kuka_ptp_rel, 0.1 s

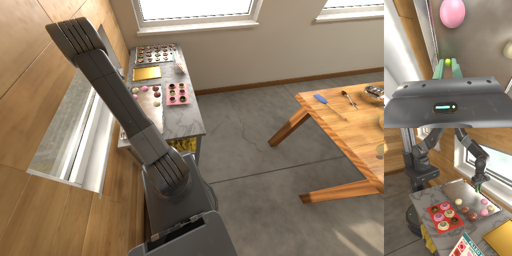R joints -19 56 70 0 53 32, 642 133 43, 0 0 -100, -22 -98 0, 18. Torso joints 462. Base. Camera -101 -25 692, 52 -21 -83, -37 -93 0

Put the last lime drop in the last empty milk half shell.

PTP_REL {A1 1.21, A2 -0.78, A3 -0.55, A4 0.00, A5 1.38, A6 -2.08}
GRIP(15.4)
